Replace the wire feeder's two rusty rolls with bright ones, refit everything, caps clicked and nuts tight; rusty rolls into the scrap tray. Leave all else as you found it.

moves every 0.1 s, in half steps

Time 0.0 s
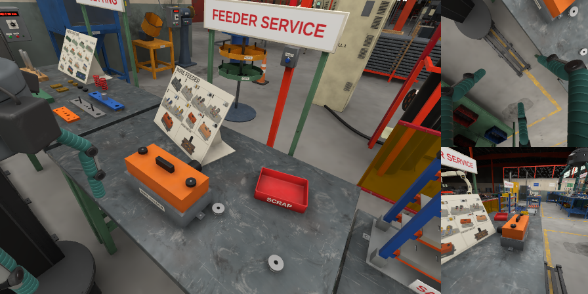C537 R449566288499600500560500580128e399480317

hold
B501500502
B504500507
B508500514
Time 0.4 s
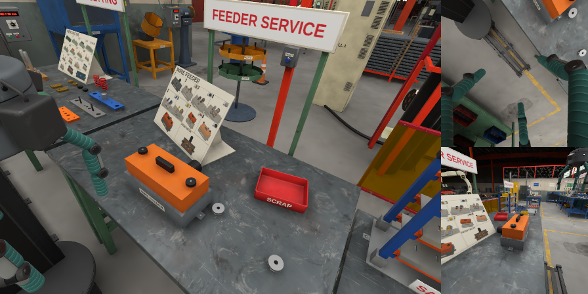C537 R450566290500600500559500581128e399480317

B511500522
B515499529
B520499536
B524499543
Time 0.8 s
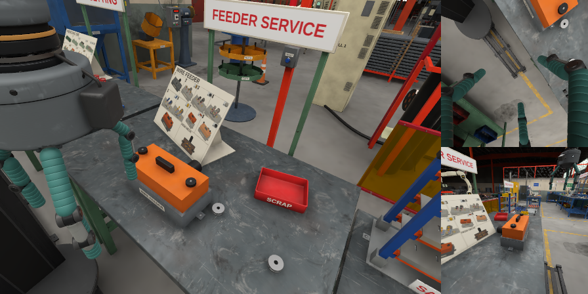C537 R461566299500600500551500586128e407480321

B528497549
B531495554
B535493559
B539491565
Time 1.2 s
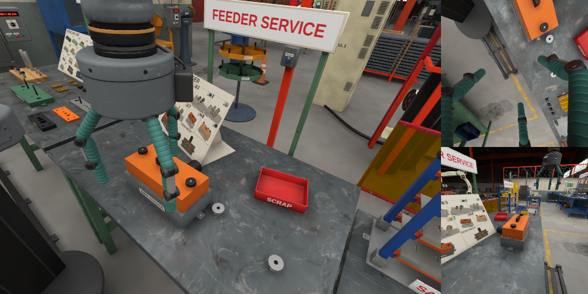C537 R478566314499600500535500594128e420480327

B543489569
B545486573
B547481576
B548477578
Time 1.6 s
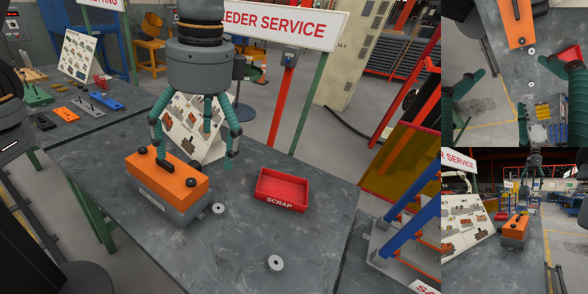C537 R496566335499600500513500599128e436480335

B549474580
B548471582
B547467583
B545464583
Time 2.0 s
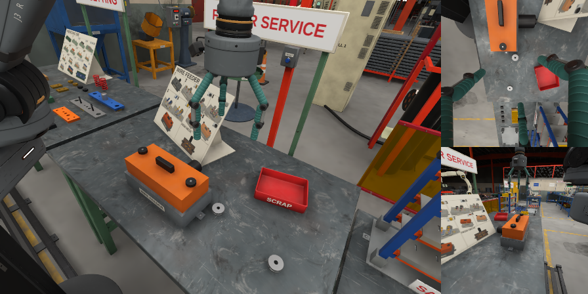C537 R508566357499600499488500599128e450480342

B542461582
B539459581
B536459580
B531459577
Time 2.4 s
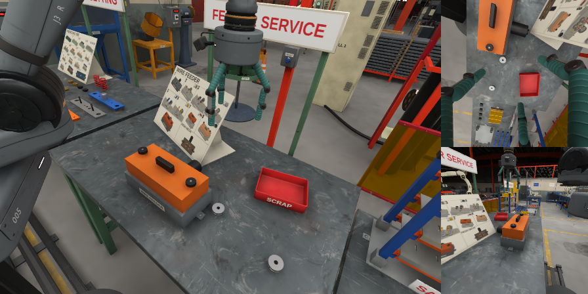C537 R511566374499600499464500593128e459480347

B526459573
B523460570
B519462566
B515465561
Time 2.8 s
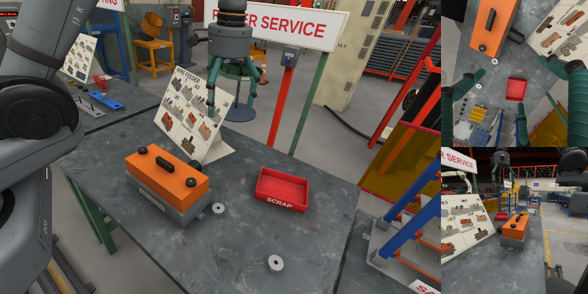C537 R506566386500600499445500584128e462480349

B512468556
B509472550
B507475544
B505479537
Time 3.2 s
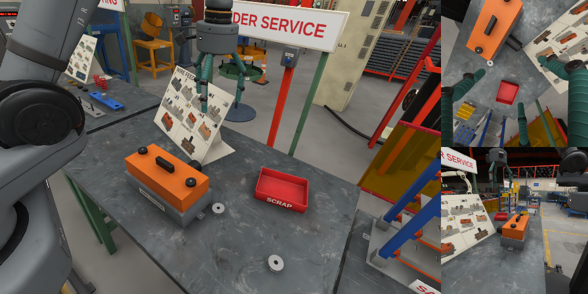C537 R499566392500600499433500575128e461480349

B504483531
B503487524
B501491517
B500495509
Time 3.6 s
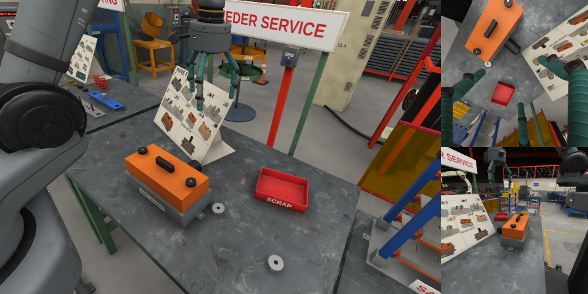C537 R495566394500600499429500570128e460480349

hold
hold
hold
hold
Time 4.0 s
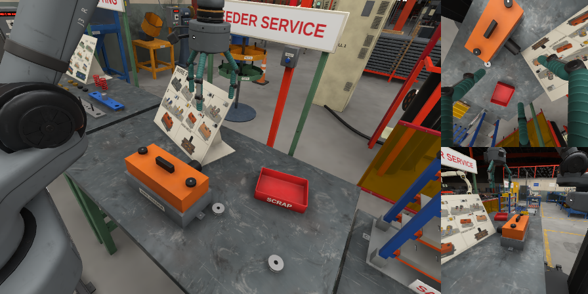C537 R495566395500600499429500570128e460480349

hold
R496514481500536500460
R493528463500572500460
R490532453500590500460
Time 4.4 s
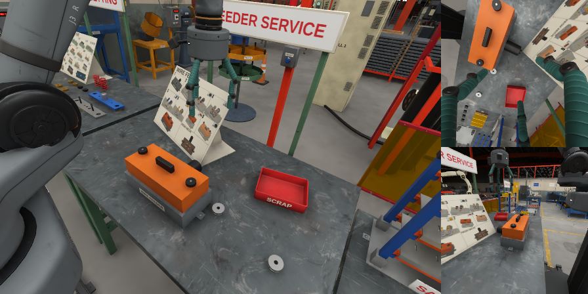C537 R494570389500600500457500590116e458479347

R489534448500596500460
R489538448500600500460
R489536448500600500460
R489536448500600500460
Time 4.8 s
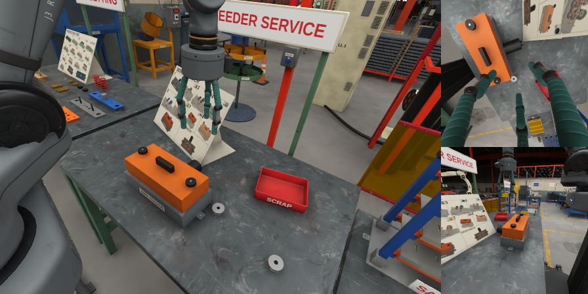C537 R492578378499600500532500595080e454478342

R488536447500602500460
R491536447499602498466
R491536447497600500500
R489538448498600501500
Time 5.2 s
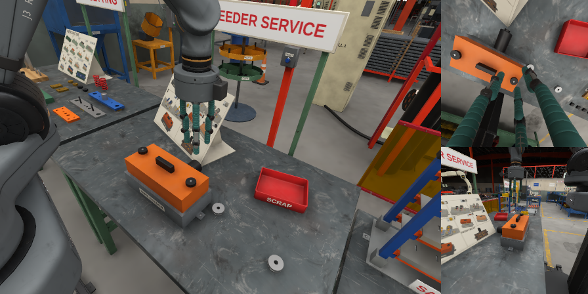C537 R489587366500600500589500545044e451477338

R489538448500602500500
R489538448499602498500
R490540453497598500500
R493542468498580501500
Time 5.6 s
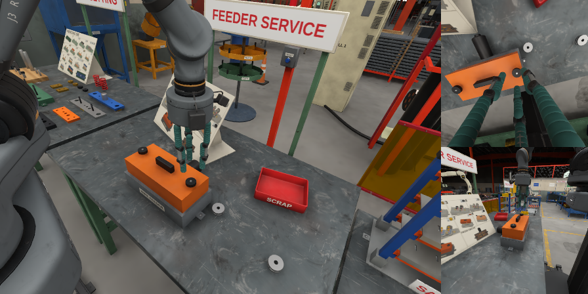C537 R487596356500600500596500473042e452478335

R498538484500556500500
R500522493499530498500e502514503
R499506498e497506502
Re496502501
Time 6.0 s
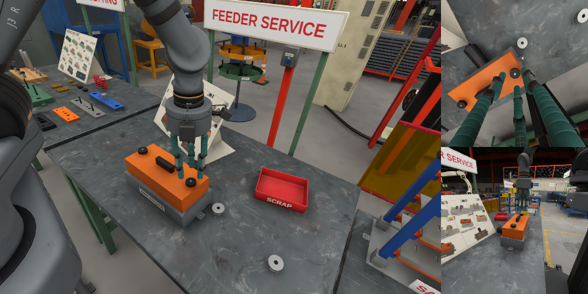C537 R487600354500600500589500455042e453481336

R500500500500500500500
hold
R500500500
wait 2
R499512498500522500500
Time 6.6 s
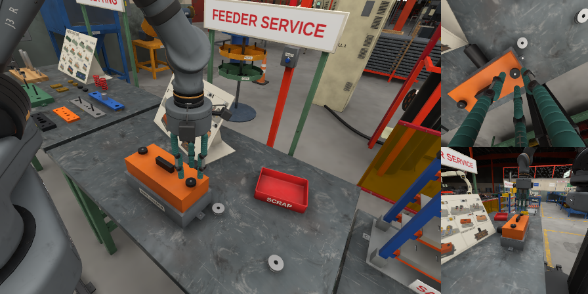C537 R487600354500600500589500454042e453481336

R499526498500544500500
R499532498500552500500
R499532498500552500500
R499530498500544500500
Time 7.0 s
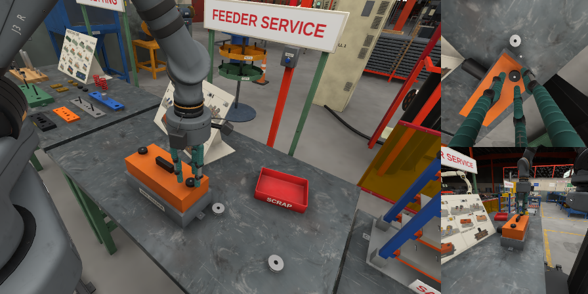C537 R486606354500600500567500426042e456484337

R500526500500532500478
R500514500502518499500
R500504500
hold
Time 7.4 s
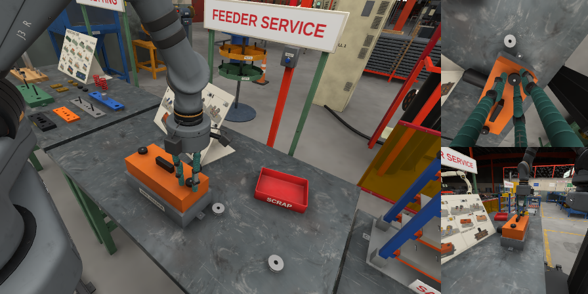C537 R486610354500600500554500416031e457486338

hold
hold
hold
hold
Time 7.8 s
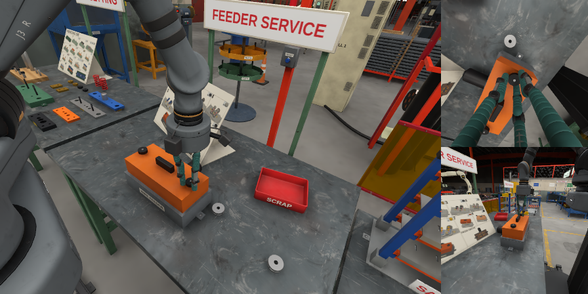C537 R487610354500600500554500416028e457486338

R500500500500500500490
hold
hold
hold
hold
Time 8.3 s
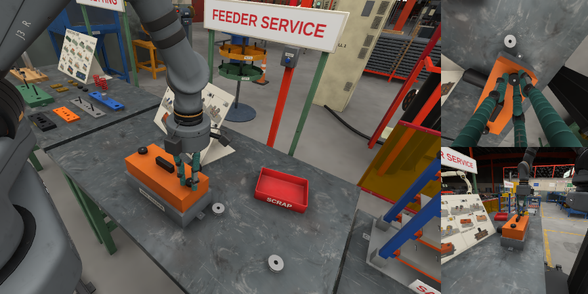C537 R487610354500600500554500416027e457486338

R500500500498450501500
R500500500498400501500
R500500500498382501500
R500500500497382500500
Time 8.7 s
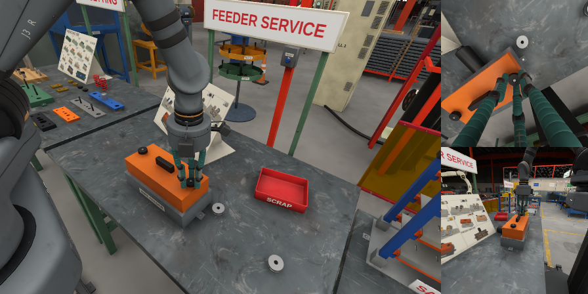C537 R487610354500600500592500461027e459486338

R500500500499382498500
R500500500499382498500
R500500500499382498500
R500500500499382498500e501496502
